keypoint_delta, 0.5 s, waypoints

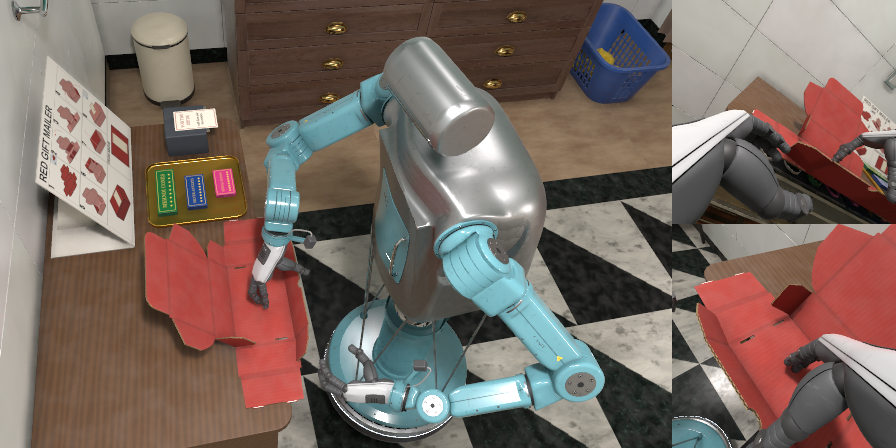R -18 1180 738, 44 90 1, -76 38 -52, 96, tips 15 -12 123, 21 106 124, 4 106 125. L 107 1193 574, -51 19 84, 85 -5 52, 56, tips 15 -11 124, 21 -83 126, 4 -82 125. Base. Camera 1234, 7 78 62, 100 -8 0

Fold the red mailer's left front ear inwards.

R505512503502501495499501499t500500500i500500500m500500500 L494507513494498498503497502t499499500m499500500 B500500500
